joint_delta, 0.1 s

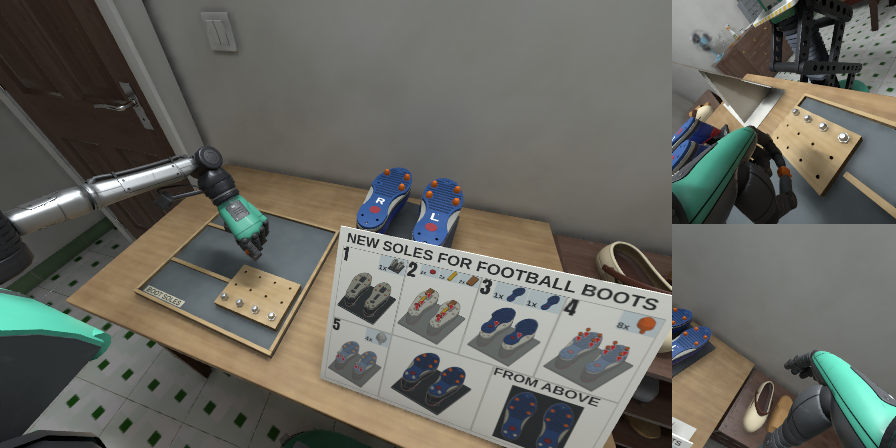R joints -2 128 37 88 117 -77 21, 480 -335 551, 0 0 -100, 100 0 0, 96, tips 15 -12 123, 21 106 124, 4 106 125, -13 107 122, -28 104 102. L joints 63 70 -70 81 116 -87 -108, 416 366 78, 0 1 -100, 39 92 1, 3, tips 18 -33 106, 18 -59 108, 6 -43 64, -10 -41 57, -22 -41 53. Torso joints 258. Base. Head 20 39. Camera 128 29 554, 66 27 -71, 34 -94 -4

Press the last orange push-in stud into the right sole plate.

R500499499502499501501500 L524497482506522554584497t500499500i501505498m500500499r500499499l500499498 T501 B500500500
